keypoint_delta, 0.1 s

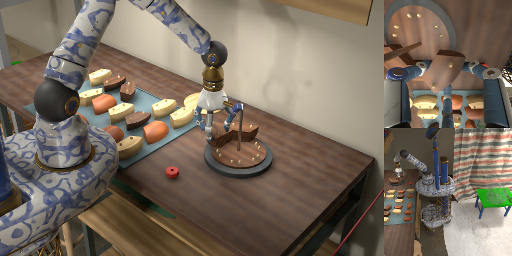R 69 794 1215, 1 100 0, -95 0 -31, 60, tips 0 -45 147, 31 18 146, -29 16 145. Base. Camera 918, 1 54 84, 100 -1 0

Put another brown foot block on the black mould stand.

R498508498488500499520502502t500520496i493485496m502489497 B500500500
